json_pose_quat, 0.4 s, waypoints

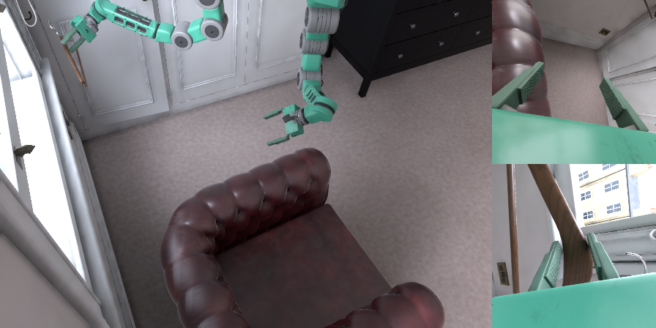R 316 -781 511, 92 -23 -30, 28 -14 95, 45. L 374 173 452, 17 -76 -62, -84 -44 30, 104. Base. Camera 1425 418 1661, -57 -18 -80, -35 94 4
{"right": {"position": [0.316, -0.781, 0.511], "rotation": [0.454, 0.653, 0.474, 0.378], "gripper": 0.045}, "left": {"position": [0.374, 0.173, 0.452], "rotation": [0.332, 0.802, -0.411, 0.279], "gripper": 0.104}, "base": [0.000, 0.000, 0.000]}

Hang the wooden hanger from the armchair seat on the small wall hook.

{"right": {"position": [0.285, -0.837, 0.525], "rotation": [0.509, 0.594, 0.489, 0.385], "gripper": 0.036}, "left": {"position": [0.374, 0.172, 0.452]}}
